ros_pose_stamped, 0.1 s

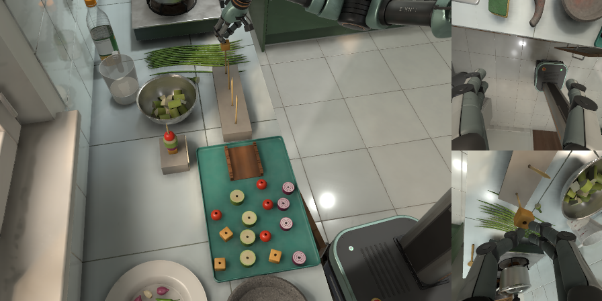R 545 -684 215, 29 -24 -93, 88 44 16, 5, tips 0 -12 146, 12 11 147, -12 10 147. L 411 361 278, 0 0 -100, 0 -100 0, 126, tips 0 75 145, 12 -74 147, -12 -74 147. Base. Camera 768 300 1014, -12 -55 -82, -97 25 -3
right_pose: {position: {x: 0.5454, y: -0.6841, z: 0.2150}, orientation: {x: 0.529, y: 0.827, z: -0.022, w: 0.189}}
right_gripper: {position: 0.0050}
right_thumb: {thumb_x: 0.0000, thumb_y: -0.0117, thumb_z: 0.1456}
right_index: {index_x: 0.0115, index_y: 0.0109, index_z: 0.1470}
right_middle: {middle_x: -0.0115, middle_y: 0.0098, middle_z: 0.1467}
left_pose: {position: {x: 0.4114, y: 0.3612, z: 0.2780}, orientation: {x: -1.000, y: 0.000, z: 0.001, w: 0.000}}
left_gripper: {position: 0.1261}
left_thumb: {thumb_x: 0.0000, thumb_y: 0.0751, thumb_z: 0.1454}
left_index: {index_x: 0.0115, index_y: -0.0741, index_z: 0.1465}
left_middle: {middle_x: -0.0115, middle_y: -0.0741, middle_z: 0.1465}
base: {forward: 0.0000, left: 0.0000, turn_left: 0.000}

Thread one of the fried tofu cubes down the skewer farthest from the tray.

right_pose: {position: {x: 0.5447, y: -0.6850, z: 0.2028}, orientation: {x: 0.531, y: 0.826, z: -0.022, w: 0.189}}
right_gripper: {position: 0.0045}
right_thumb: {thumb_x: 0.0000, thumb_y: -0.0116, thumb_z: 0.1457}
right_index: {index_x: 0.0115, index_y: 0.0106, index_z: 0.1471}
right_middle: {middle_x: -0.0115, middle_y: 0.0099, middle_z: 0.1471}
left_pose: {position: {x: 0.4112, y: 0.3612, z: 0.2781}, orientation: {x: -1.000, y: 0.000, z: 0.001, w: 0.001}}
base: {forward: -0.0001, left: -0.0001, turn_left: 0.000}
